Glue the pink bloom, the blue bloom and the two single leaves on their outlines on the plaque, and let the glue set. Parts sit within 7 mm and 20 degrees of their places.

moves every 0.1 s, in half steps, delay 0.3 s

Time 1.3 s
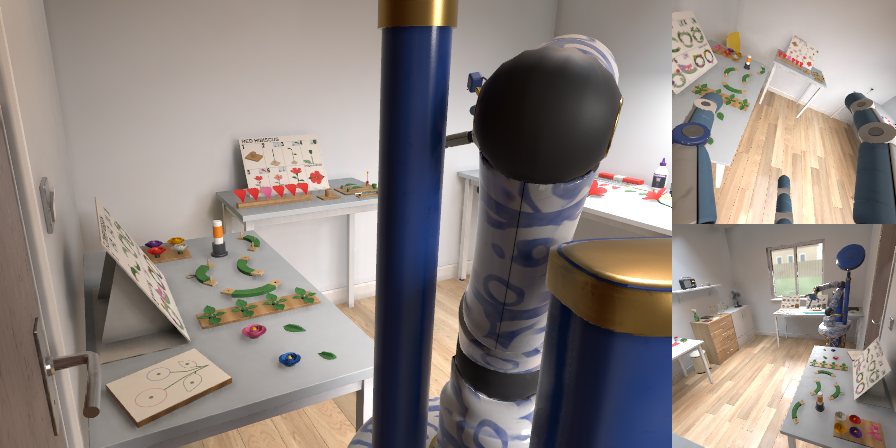C517 R555535466465536587593506535142t500418647i571541647m429541647e538509340

hold
R500494500
R500484500e500484500
R500468500e500466500
R500456500e500456500
R500448500e498456501
R500450500e500458500
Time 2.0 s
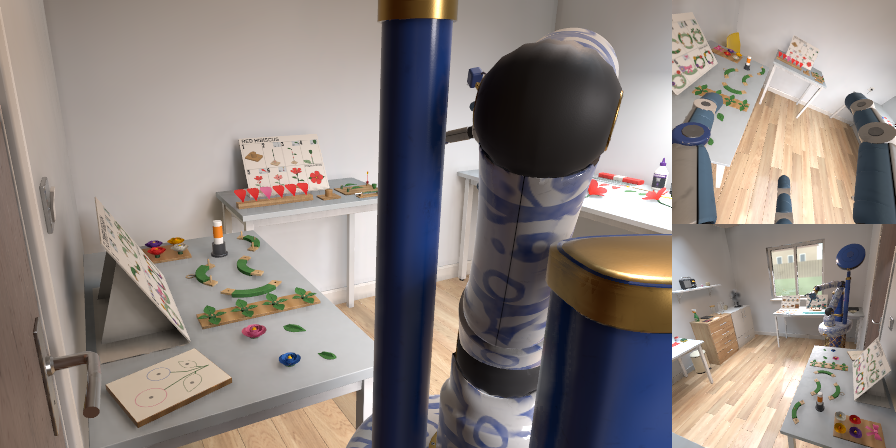C517 R555530466465536587594506535142t500418647i571541647m429541647e538506340

R501454502e500458500
R500460500e500458500
R500460500e500458500
R500460500e500458500
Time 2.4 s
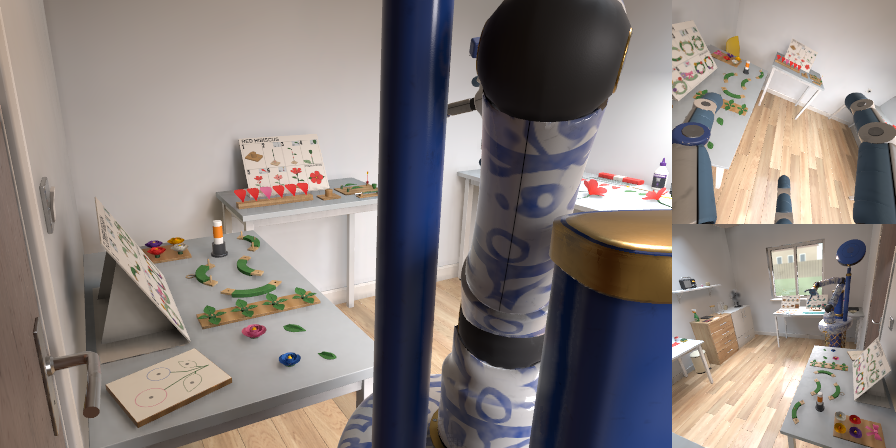C517 R555519466465536587594506535142t500418647i571541647m429541647e538496340

R500462500e500458500
R500468500e502458499
R500482500e502472499
hold
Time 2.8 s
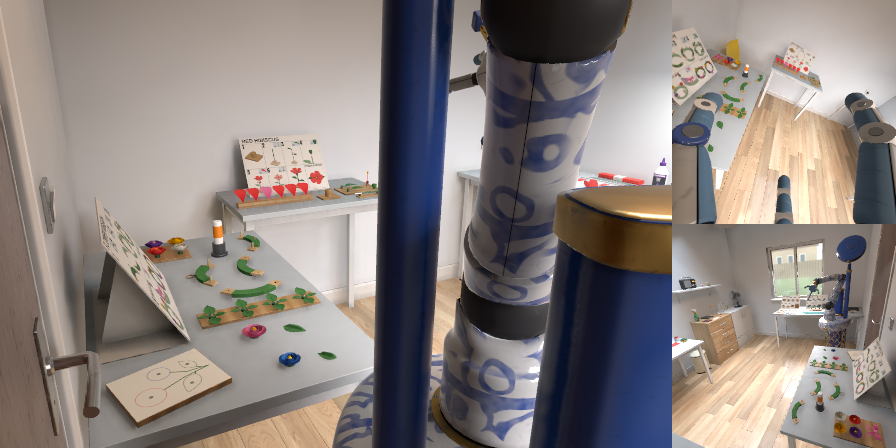C517 R555512466465536587594506535142t500418647i571541647m429541647e538487340

hold
hold
hold
R507516508496502495500t500503500i497498500m503499500
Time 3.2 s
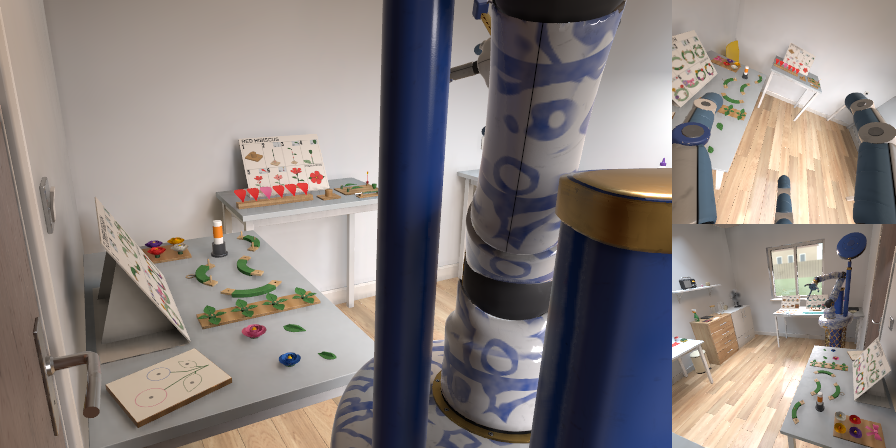C517 R555510466465536587593506535142t500418647i571541647m429541647e538483340

R515536515489504489500t500509500i493496500m507496500
R521558524484506483500t500512500i490494500m510494500
R527574530480506478500t500510500i491495500m509494500
R532582530479506474500t500507500i491495500m509495500
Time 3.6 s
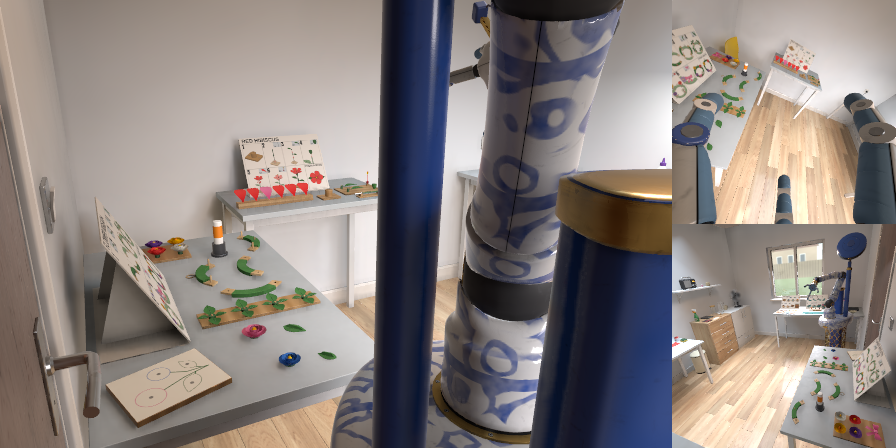C517 R556514467468540586594504533139t500422647i567539647m433539647e538482342

R534588531478506468500t500505500i491495500m509495500
R532588530478502463500t500505500i491495500m509495500
R530588531480500461500t500506500i491495500m509495500
R531588533483496457500t500507500i491495500m509495500
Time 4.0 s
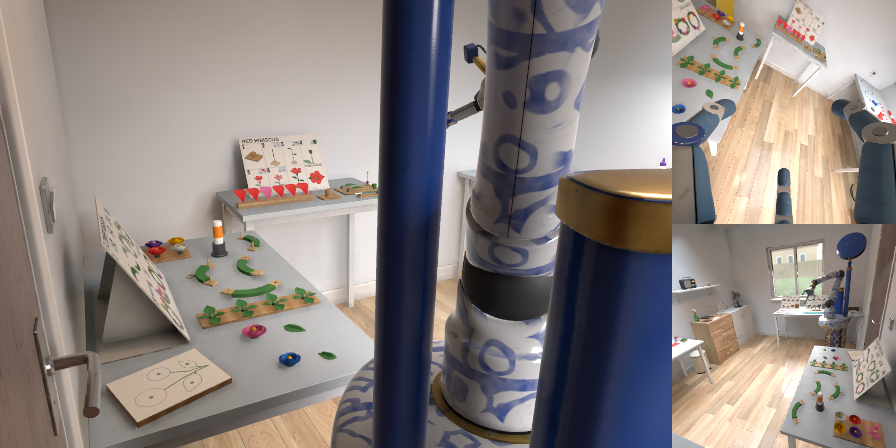C517 R563532474481558579595490530112t500434647i555532647m445532647e540477353

R525588535485490452500t500508500i491494500m509495500
R516586539488484451500t500508500i490494500m510494500
R508580540491480452500t500508500i490494500m510494500
R500554530494484466500t500508500i490494500m510494500
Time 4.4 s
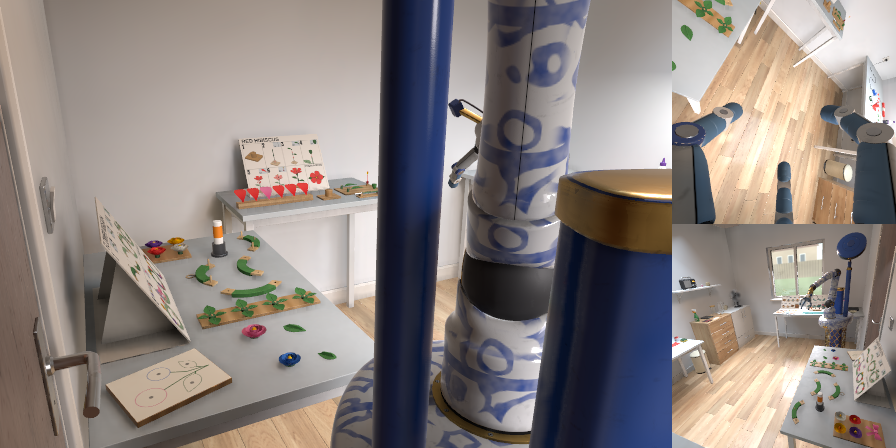C517 R571554482501572569584461539087t500444647i543524647m457525647e545473368

R493528520499488481500t500508500i495497500m505497500
R492518512501490487500t500511499i496498499m504498499
R492518512502490488500t500505499
R493518514500490489500t500503499i493496498m507496498
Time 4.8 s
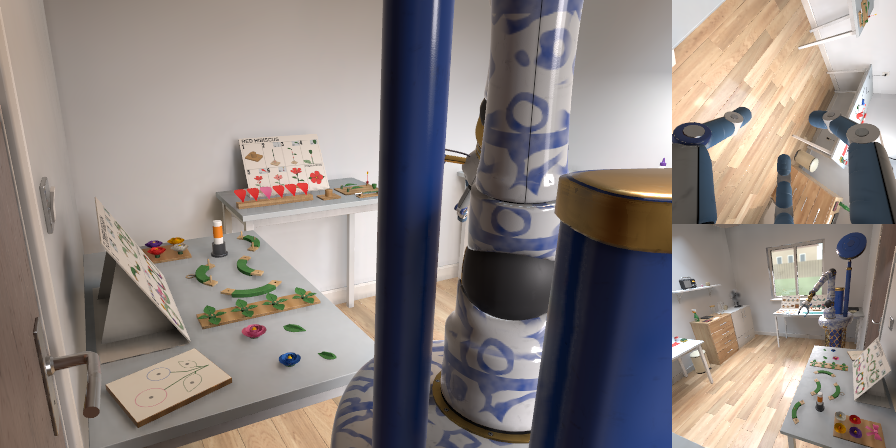C517 R571565488509573568569446549066t500453647i533519647m467519647e549472380

R492518512500490489500t500502500i499500500m501499500
R494518511500492489500t500504501e515502522
R490520513502490488500t500504501e511502526
R481524517503484486500t500501500i499499500m501499500
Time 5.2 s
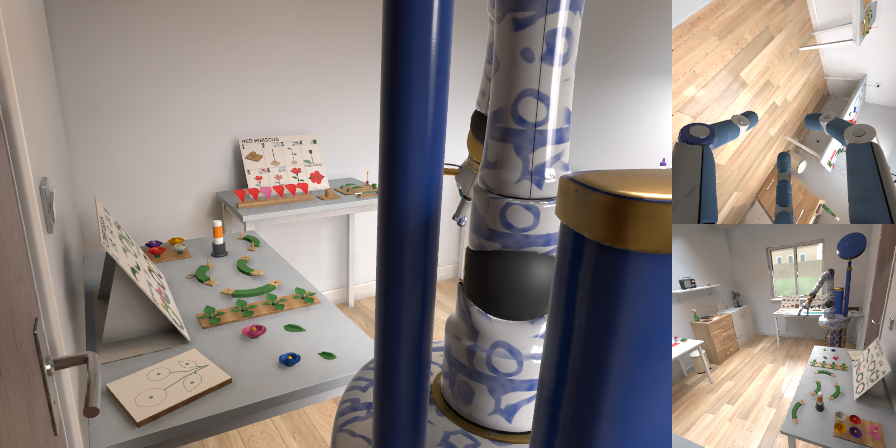C517 R569569490511572568560440554055t500459646i529517646m471517646e551472385

R473526520504480488500t500502499i501500500m499501500
R475526519502482488500
R475524517502482488500t500501500e480506536
R470524517504480488500
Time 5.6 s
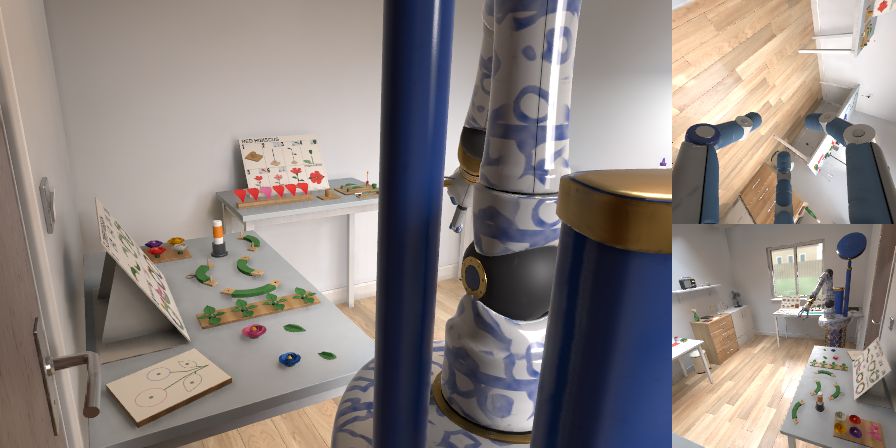C517 R565573494510570571548434558055t500463646i530517646m470517646e552472391

R461528516504478490500
R465526514503480492500
R480514508502488495500
hold
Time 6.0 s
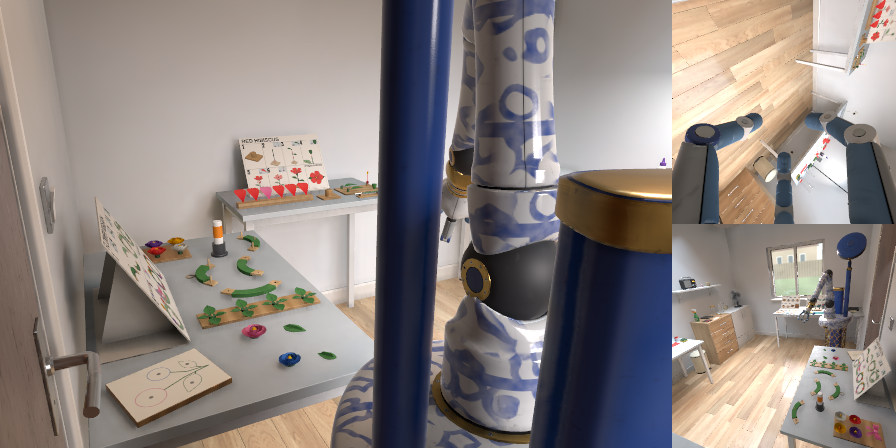C517 R558579498505568573533430563056t500464646i531518646m469518646e547474400

hold
hold
R500500500
hold
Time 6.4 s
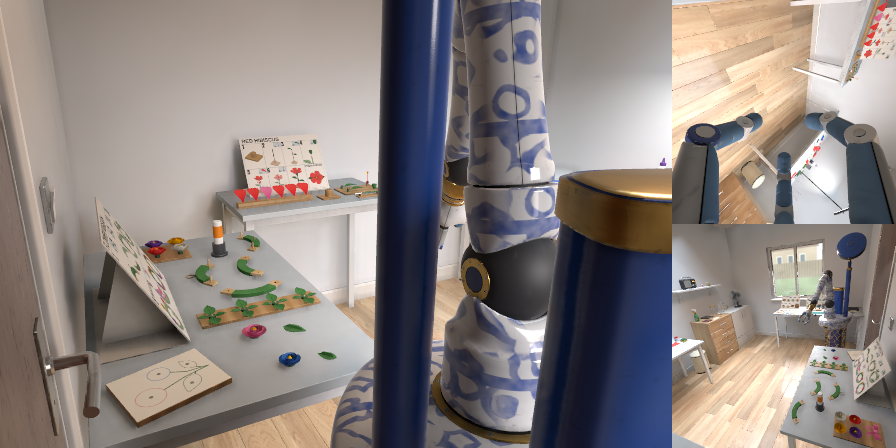C517 R556581499503567574528428564056t500464646i531518646m469518646e546475402

hold
B500499501
B502494504
B505486509
R503500501 B508478515
B510471521
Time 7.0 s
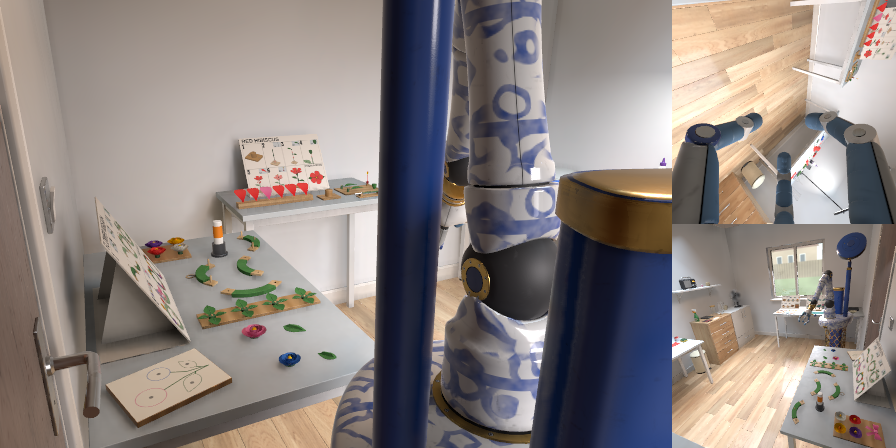C517 R556581499503567574528428564056t500464646i531518646m469518646e547475403

B513464526
B515457530
B517451534
B520446538
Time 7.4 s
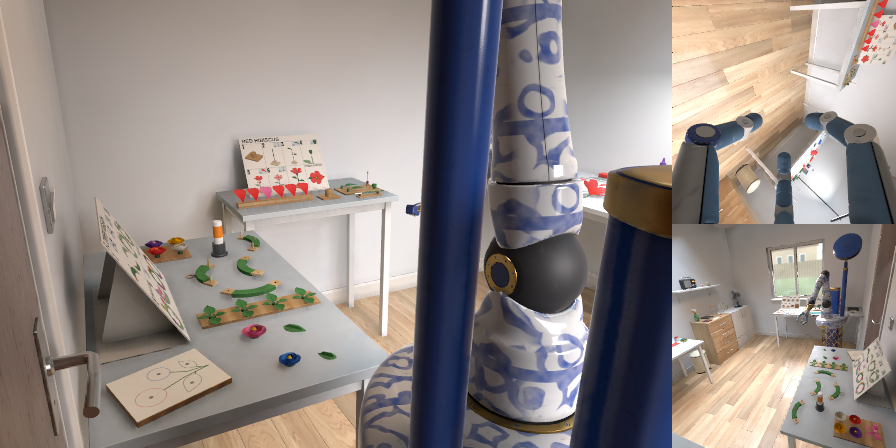C517 R559581504498567574524428565056t500464646i531518646m469518646e556475408

B522442541
B523439543
B523437544
B524436546
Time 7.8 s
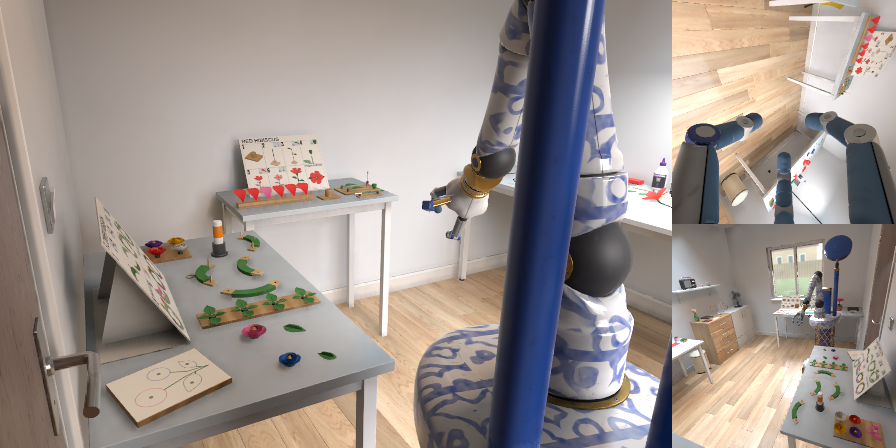C517 R566581515490567574517428568056t500464646i531518646m469518646e574475419

B525435546
B525435546
B524437545
B522440543
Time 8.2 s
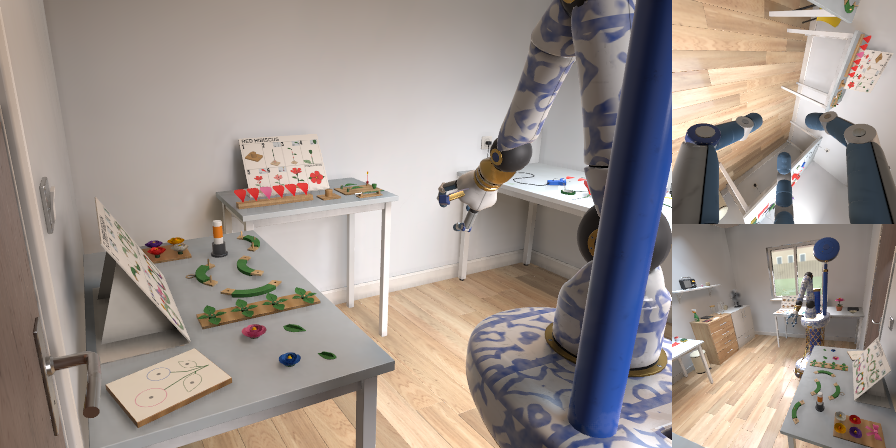C517 R572581530480567571507428569056t500464646i531518646m469518646e593475435

B521443540
B519447537
B517452534
B515457530
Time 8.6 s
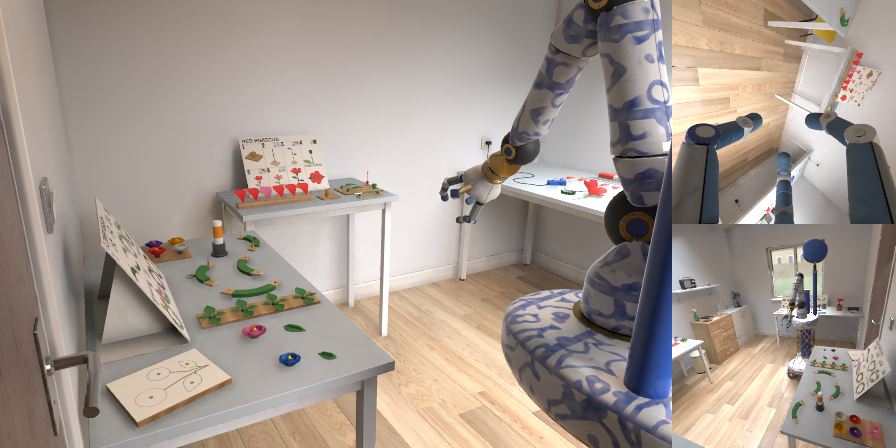C517 R576581545469567568497428570056t500464646i531518646m469518646e609475453

B513464525
B510472520
B507480515
B504487509
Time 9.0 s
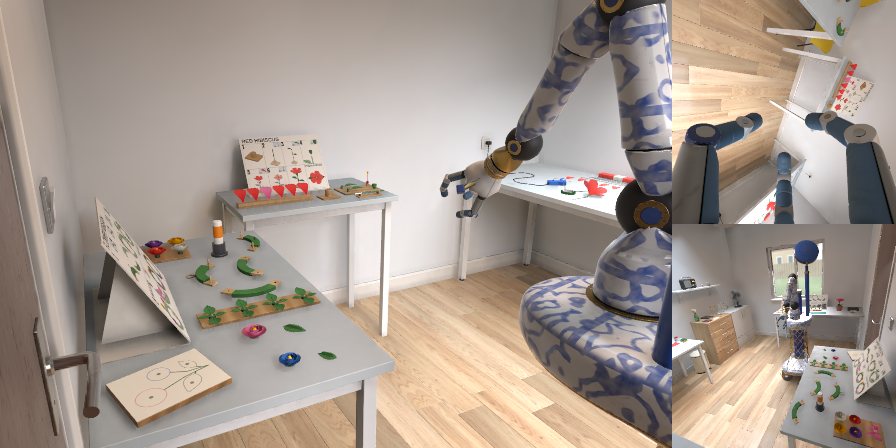C517 R577581554464567565491428569056t500464646i531518646m469518646e619475467

B502494504
B502498502
B505497503
B509495505
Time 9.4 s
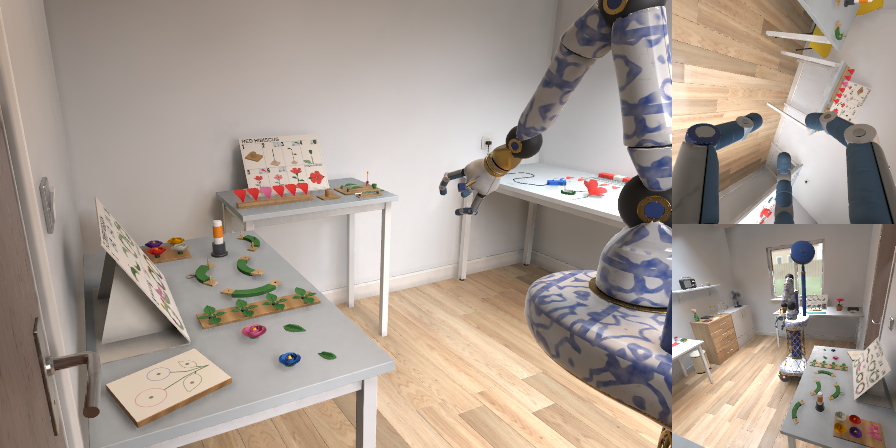C517 R578581558462567564489428569056t500464646i531518646m469518646e622475471

B513492507
B517490510
B521488513
B524486514
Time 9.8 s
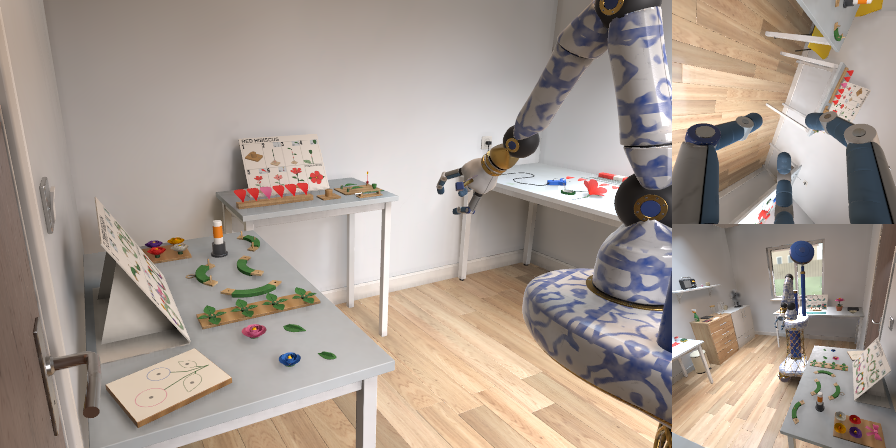C517 R575581560461567563488428569056t500464646i531518646m469518646e621475475

B527484516
B530483518
B533481520
B536479521
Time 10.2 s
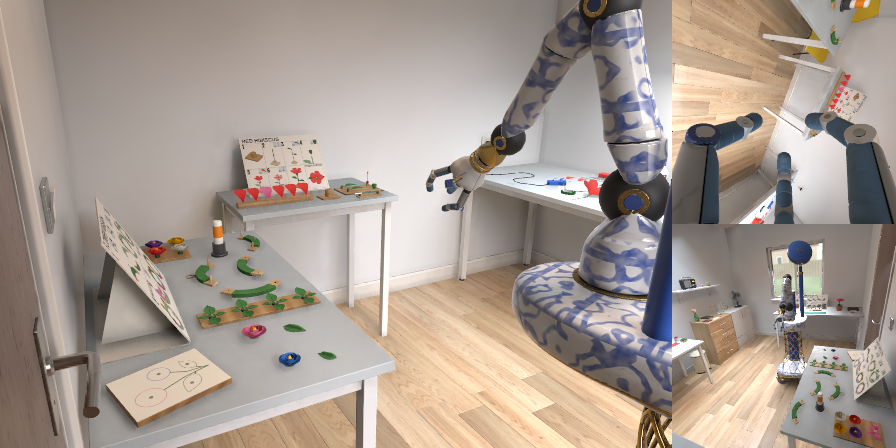C517 R569581569459567562485428568056t500464646i531518646m469518646e618475486

B538478523
B541477525
B543476526
B545474526
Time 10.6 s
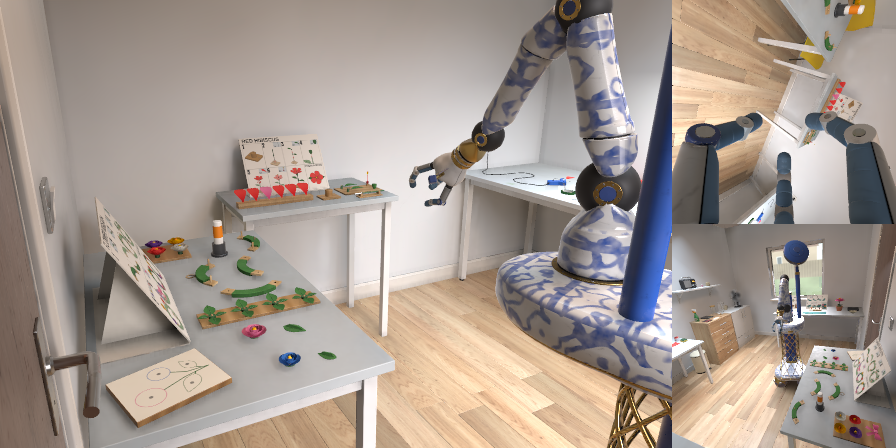C517 R556581583454567558480428567056t500464646i531518646m469518646e612475502

B546473527
B547473528
B548473529
B549472530
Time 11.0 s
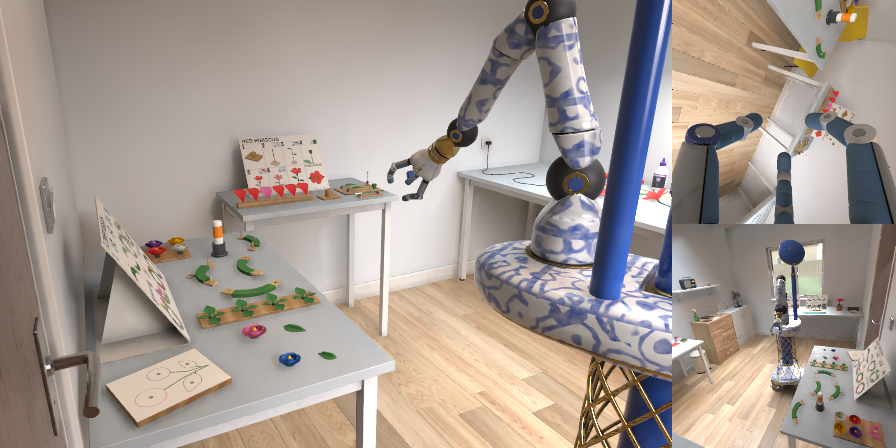C517 R541581598449567554475428565056t500464646i531518646m469518646e604475521

B550472530
B550472529
B549472529
B548472529
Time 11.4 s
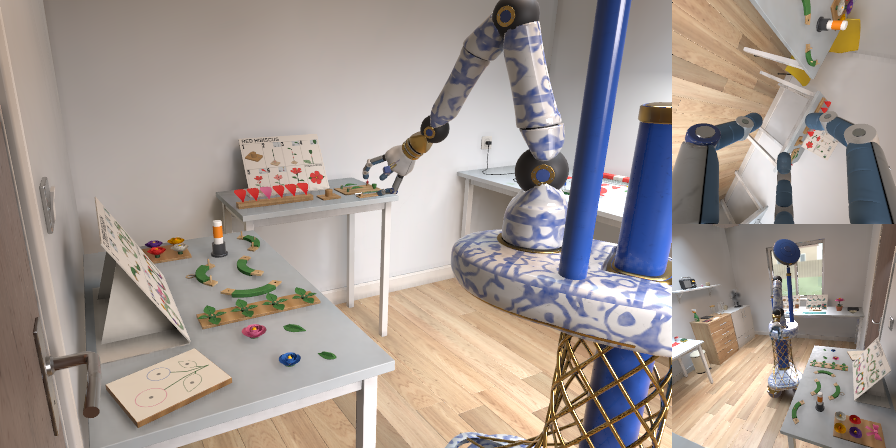C517 R526581611445567550470428563056t500464646i531518646m469518646e593475541

B547473529
B547474528
B546474527
B544475526
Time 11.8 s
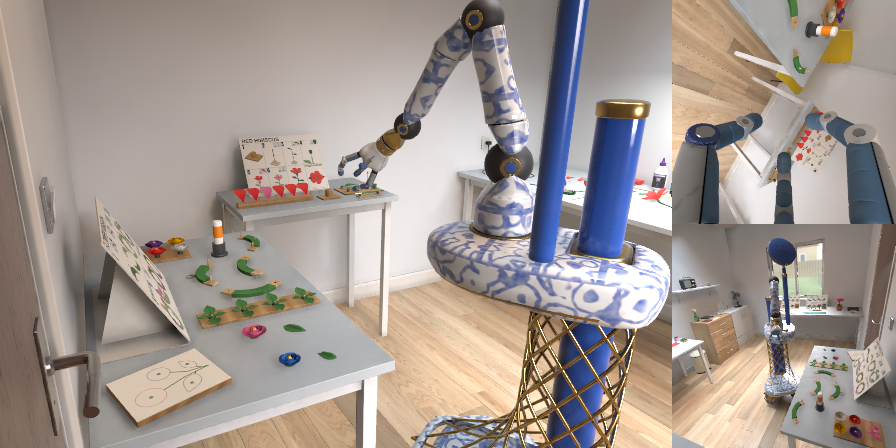C517 R505581625440567544463428559056t500464646i531518646m469518646e581475561

B541476525
B539478523
B537479522
B534481520
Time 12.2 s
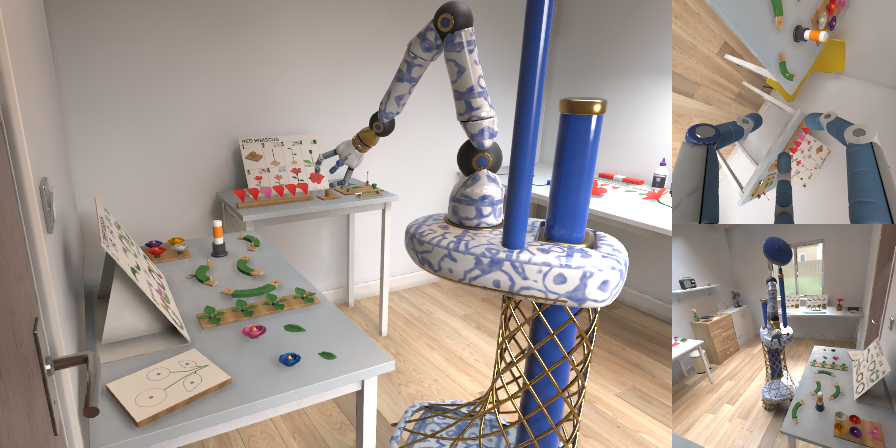C517 R488581635437567540459428556056t500464646i531518646m469518646e568475577

B531482519
B528483517
B524485515
B521488512
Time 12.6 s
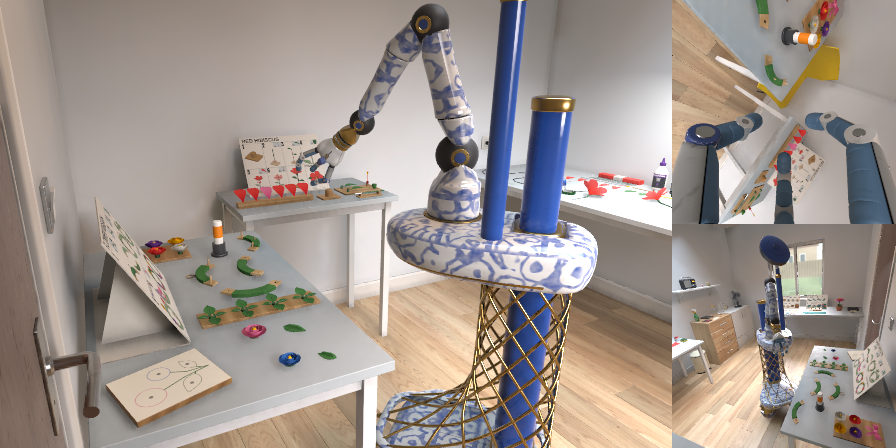C517 R475581641435567536456428554056t500464646i531518646m469518646e557475589

B518490510
B514492508
B510494506
B506496504
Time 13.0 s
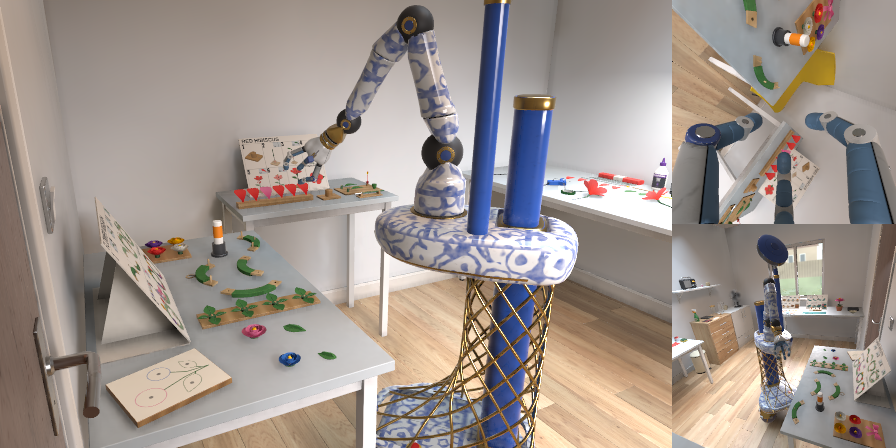C517 R465581645434567533454428552056t500464646i531518646m469518646e550475596

hold
B505504501
B512512500
B520521500
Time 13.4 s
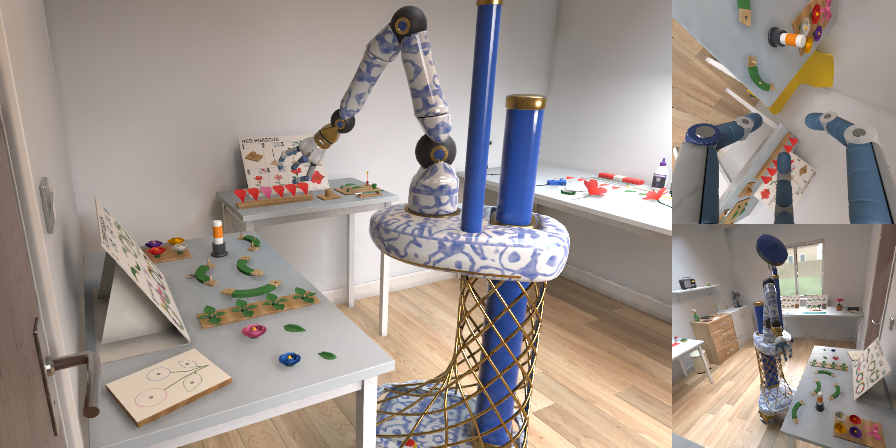C517 R463581646433567533453428552056t500464646i531518646m469518646e547475598

B528529500
B535535500
B539540499
B541543499
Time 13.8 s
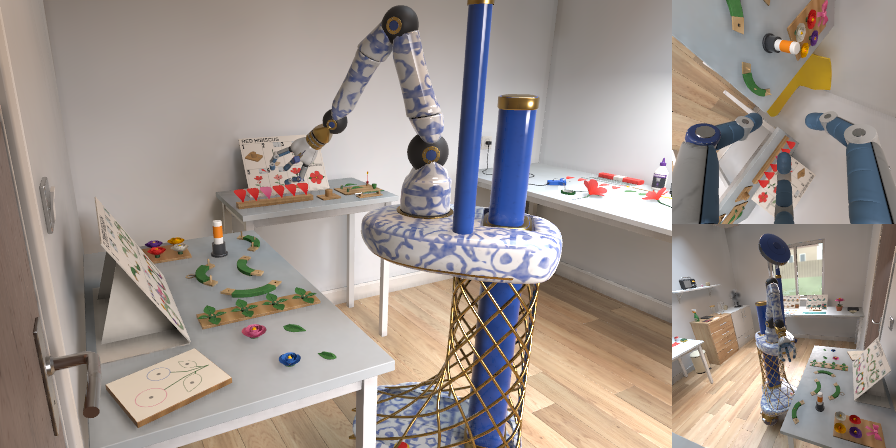C517 R453581641433567532453428552056t500464646i531518646m469518646e537475593

B541543500
B539541500
B536537500
B531531500
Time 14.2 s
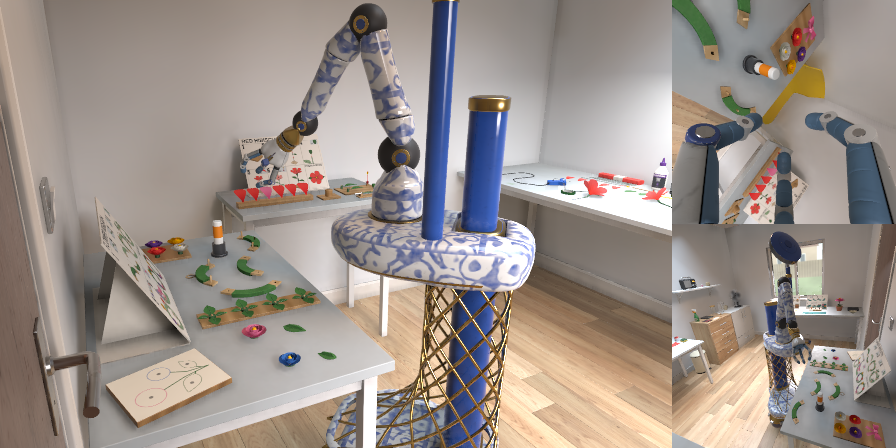C517 R430581629433567533453428552056t500464646i531518646m469518646e514475581

B523524500
B515516500
B507507500
hold
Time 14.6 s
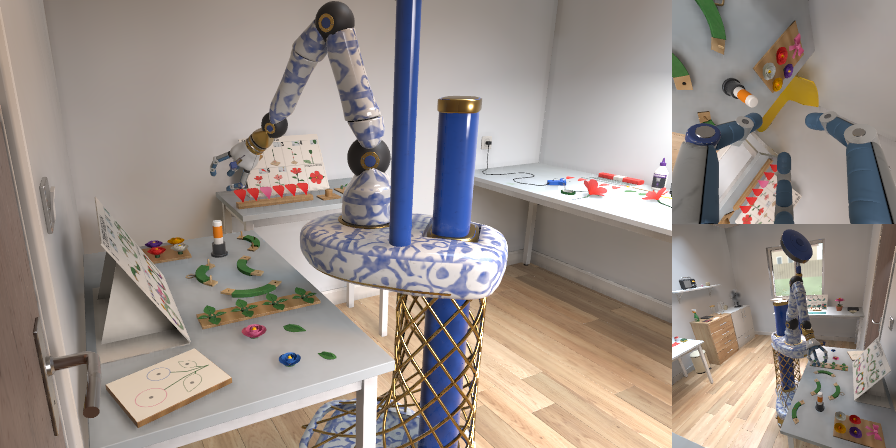C517 R411581620434567533453428552056t500464646i531518646m469518646e497475572

hold
hold
hold
hold
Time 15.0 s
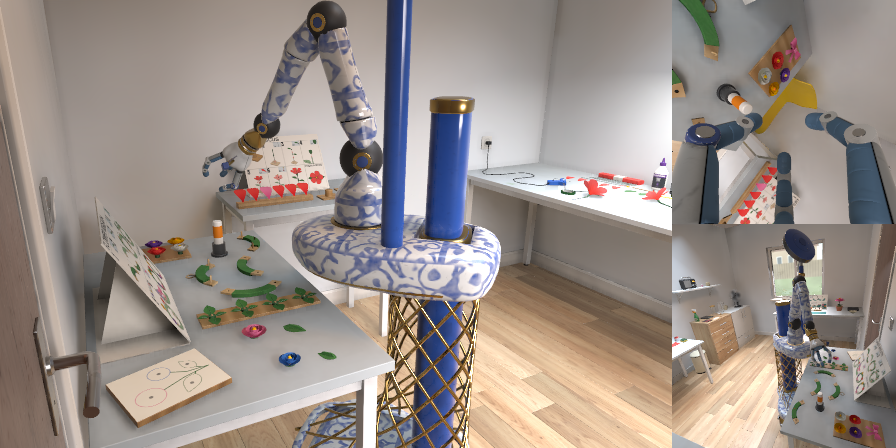C517 R411581619433567533453428552056t500464646i531518646m469518646e495475571

hold
R502522510501500497500
R505546522505498496500
R506568534510496492500
R509584542513494488500
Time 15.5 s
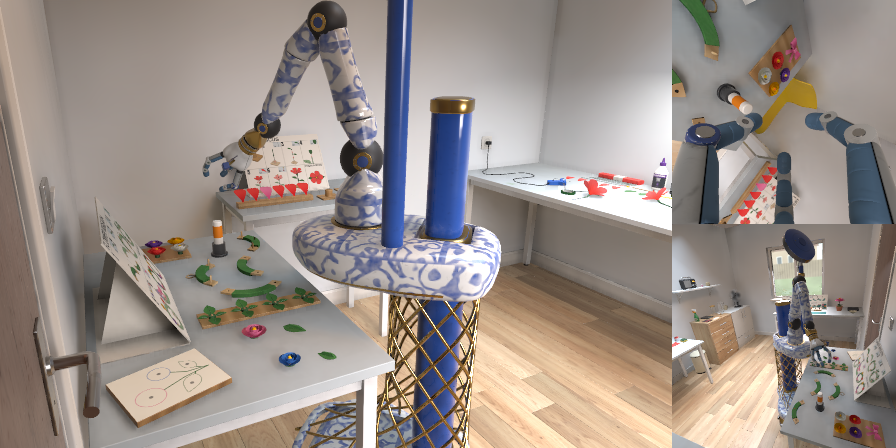C517 R411581619433567533453428552056t500464646i531518646m469518646e493475572

R509594544514494486500
R509592542512494487500
R509574533510496492500
R507552523507498495500
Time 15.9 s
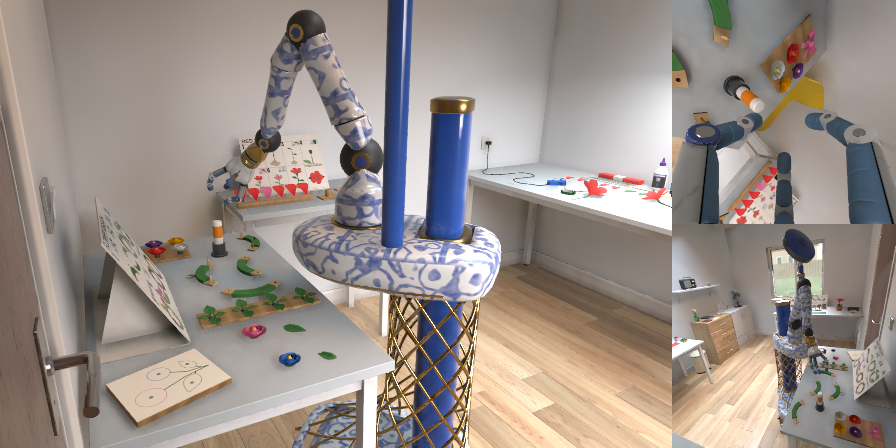C517 R412600628438570536445429543056t500464646i531518646m469518646e473484576

R505526511
R502508504
hold
hold
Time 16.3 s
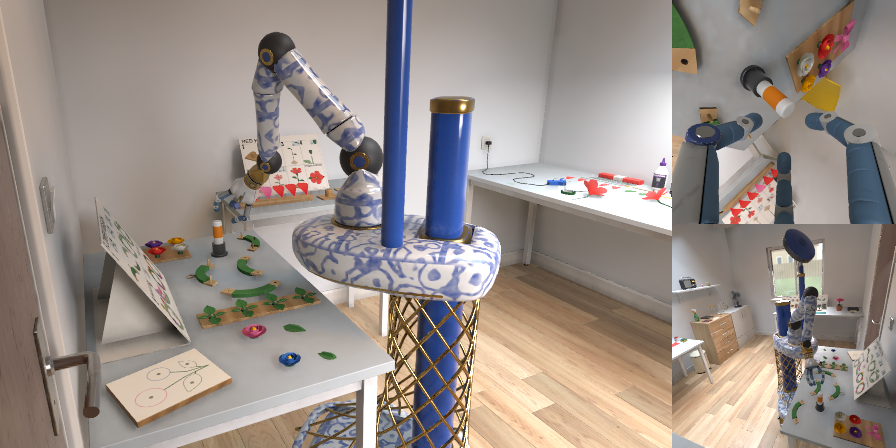C517 R414612634440571538441429539056t500464646i531518646m469518646e461493579

hold
R487510501
R474522504
R467536505
R467544505
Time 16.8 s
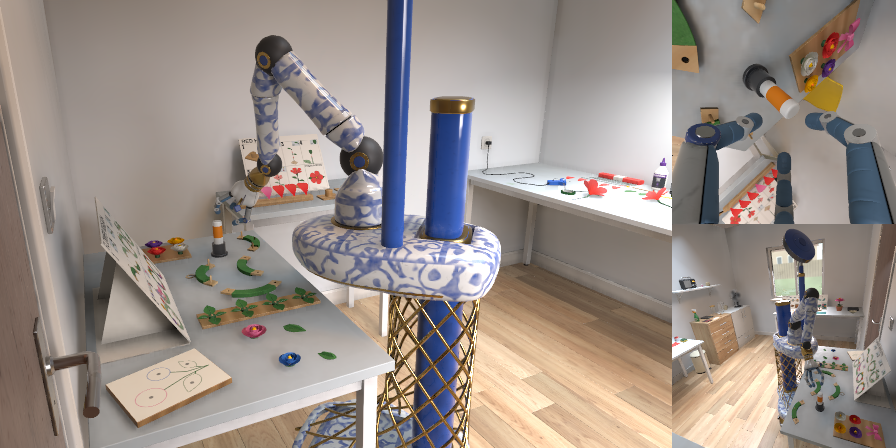C517 R414613634440571538441429539056t500464646i531518646m469518646e460494580

R477538503e464540496
R488528503e474530495
R496518500e485518500
R500514500
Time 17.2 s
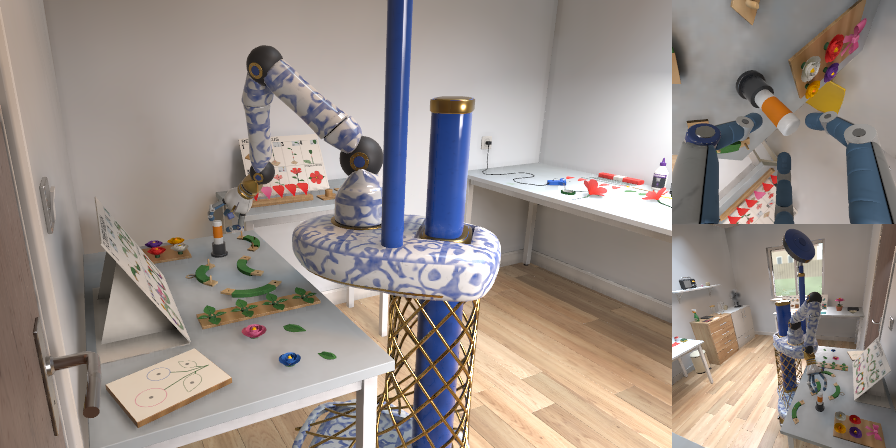C517 R407621635441571538441429539056t500464646i531518646m469518646e452503580

R501508502
hold
hold
hold
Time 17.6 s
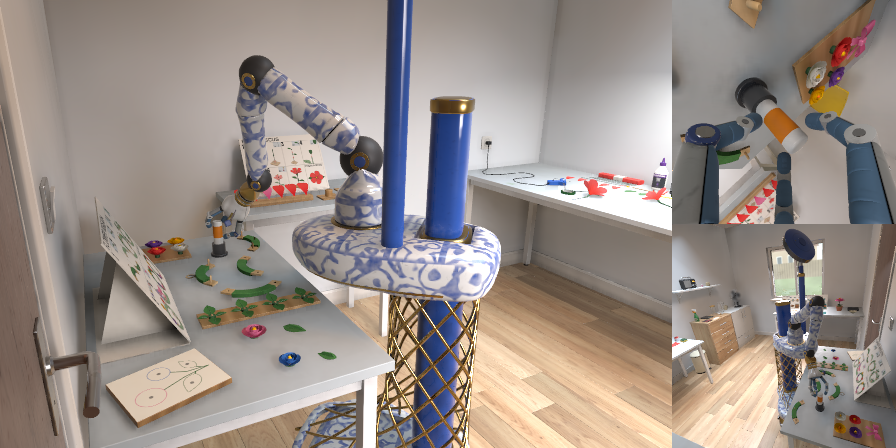C517 R406625635440571538441429539056t500464646i531518646m469518646e450506580

hold
Rt500505500i496498500m504497500
Rt500511500i491495500m509494500
Rt500512500i490494500m510494500
Rt500507500i493496500
Rt500503499i495497499m505498499
